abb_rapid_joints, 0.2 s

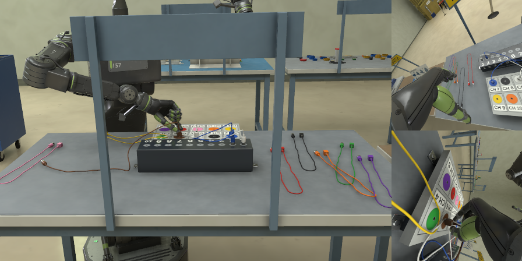R joints 82 27 -109 111 -114 13 127, 396 102 83, 58 50 -65, -66 75 0, 5, tips 15 31 124, 16 60 126, 6 43 74, -10 40 66, -22 39 59. L joints 101 83 -65 115 87 -91 31, 406 384 345, 0 0 -100, -100 0 0, 96, tips 15 12 123, 21 -106 124, 4 -106 125, -13 -107 122, -28 -104 102. Torso joints 456. Base. Camera 1731 -366 530, -88 36 -31, 38 92 -2
T_ROB_R: MoveAbsJ [82.1,26.7,-109.0,111.0,-114.4,13.1,126.8], vmax, fine, tool0;
T_ROB_R: g_MoveTo 5.1;
T_ROB_R: Set_thumb [14.9,31.5,124.2];
T_ROB_R: Set_index [15.8,59.9,125.9];
T_ROB_R: Set_middle [5.8,43.2,74.0];
T_ROB_R: Set_ring [-9.9,40.2,65.7];
T_ROB_R: Set_little [-21.6,39.2,59.1];
T_ROB_L: MoveAbsJ [100.8,83.2,-64.8,115.2,87.0,-90.6,31.4], vmax, fine, tool0;
T_ROB_L: g_MoveTo 96.0;
T_ROB_L: Set_thumb [15.1,12.0,123.1];
T_ROB_L: Set_index [21.1,-105.6,124.2];
T_ROB_L: Set_middle [4.0,-106.2,125.3];
T_ROB_L: Set_ring [-12.5,-106.9,121.5];
T_ROB_L: Set_little [-28.1,-104.4,102.2];
Set_torso [456.4];
Set_base [0.0,0.0,0.0];

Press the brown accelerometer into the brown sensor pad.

T_ROB_R: MoveAbsJ [81.9,26.7,-109.0,110.9,-114.6,13.1,126.7], vmax, fine, tool0;
T_ROB_R: g_MoveTo 0.5;
T_ROB_R: Set_thumb [14.9,35.5,124.2];
T_ROB_R: Set_index [16.3,53.5,125.4];
T_ROB_R: Set_middle [5.7,43.3,73.5];
T_ROB_R: Set_ring [-9.9,40.2,65.8];
T_ROB_R: Set_little [-21.0,39.0,58.3];
